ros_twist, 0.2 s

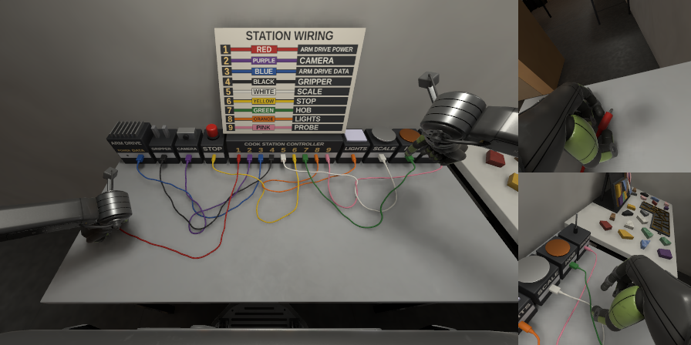R 476 -418 1026, 34 3 -94, 9 -100 0, 15, tips 15 25 124, 15 68 126, 6 43 74, -10 40 66, -21 39 60. L 368 451 816, 29 7 -95, 28 -96 1, 12, tips 17 -28 106, 17 -66 108, 7 -43 72, -10 -40 61, -22 -40 56. Base. Head 0 51. Camera 98 0 1415, 62 0 -78, 0 -100 0

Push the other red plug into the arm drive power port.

right_twist: {linear: {x: 0.000, y: 0.000, z: 0.000}, angular: {x: 0.00, y: 0.00, z: 0.00}}
right_gripper: {position: 0.016}
right_thumb: {thumb_x: 0.000, thumb_y: 0.000, thumb_z: 0.000}
right_index: {index_x: 0.000, index_y: 0.000, index_z: 0.000}
right_middle: {middle_x: 0.000, middle_y: 0.000, middle_z: 0.000}
right_ring: {ring_x: 0.000, ring_y: 0.000, ring_z: 0.000}
right_little: {little_x: 0.000, little_y: 0.000, little_z: 0.000}
left_twist: {linear: {x: 0.000, y: 0.000, z: 0.000}, angular: {x: 0.00, y: 0.00, z: 0.00}}
left_gripper: {position: 0.012}
left_thumb: {thumb_x: 0.000, thumb_y: 0.000, thumb_z: 0.000}
left_index: {index_x: 0.000, index_y: 0.000, index_z: 0.000}
left_middle: {middle_x: 0.000, middle_y: 0.001, middle_z: 0.007}
left_ring: {ring_x: 0.000, ring_y: -0.004, ring_z: 0.015}
left_little: {little_x: 0.001, little_y: 0.003, little_z: 0.006}
cmd_vel: {linear: {x: 0.000, y: 0.000}, angular: {z: 0.00}}
head: {pan: 0.00, tilt: 0.00}
